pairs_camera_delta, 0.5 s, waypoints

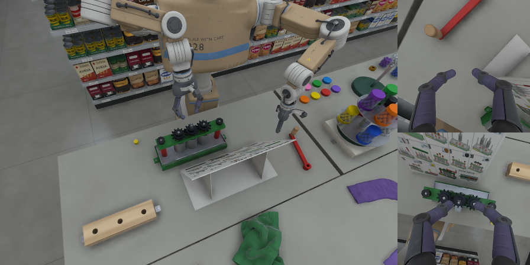R -34 -74 795, 11 72 69, -85 43 -31, 41, tips 0 -29 146, 0 29 146. L 385 -27 1008, 8 59 80, -45 74 -50, 31, tips 0 24 146, 0 -23 146. Base. Camera 944, 3 -54 -84

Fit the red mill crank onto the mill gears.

R: position x=-1 y=+0 z=+0 rotation rx=+0.0 ry=+0.0 rz=+0.1 thumb thumb_x=+0 thumb_y=+0 thumb_z=+0 index index_x=+0 index_y=+0 index_z=+0 | L: position x=+36 y=+23 z=+9 rotation rx=+1.5 ry=-20.3 rz=-27.8 grip=+1 thumb thumb_x=+0 thumb_y=+0 thumb_z=+0 index index_x=+0 index_y=+0 index_z=+0 | base forward=+0 left=+0 turn_left=+0.0
